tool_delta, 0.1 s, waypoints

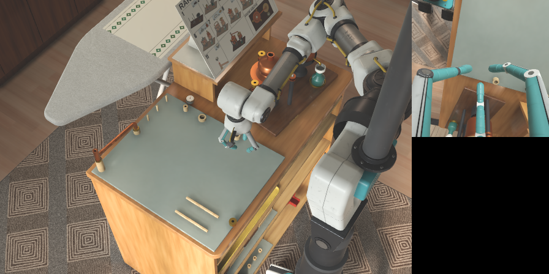R 58 1455 1004, 10 98 16, -67 -5 74, 37, tips 0 -25 199, 22 13 199, -21 12 200. Base. Camera 1615, -3 81 58, 100 4 0

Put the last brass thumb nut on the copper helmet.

R599427520497512425499t500500500i500500500m500500500 B500500500
